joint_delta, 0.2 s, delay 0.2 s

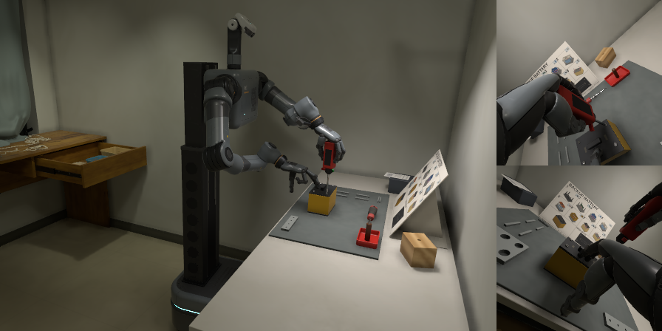R joints 15 44 -79 120 -37 -80 98, 408 -64 90, 36 -1 -93, 93 -7 36, 96, tips 17 -13 122, 29 102 125, 6 107 124, -13 40 66. L joints 57 12 -66 101 18 -97 76, 510 -141 249, 5 3 -100, -99 13 -4, 35, tips 8 -22 122, 26 -72 124, 6 -75 125, -14 -67 121. Torso joints 690. Base. Camera 655 -1564 613, -31 91 -28, 94 33 3

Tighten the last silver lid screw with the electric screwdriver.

R501498503492535509491490t500501500i499489502m500485503r500500500 L520519510516537511469486t507469491i499519495m500514497r500504499 B500500500
